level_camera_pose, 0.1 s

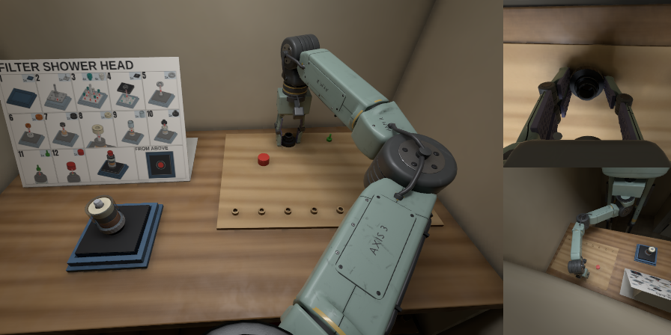R 112 436 592, 0 100 0, 100 0 3, 46. Base. Head -3 43. Camera 464, 0 69 73, 100 0 0
R528609398500600500600500503046 B500500500 E500500

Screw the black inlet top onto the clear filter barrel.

R528608398500600500600500503037
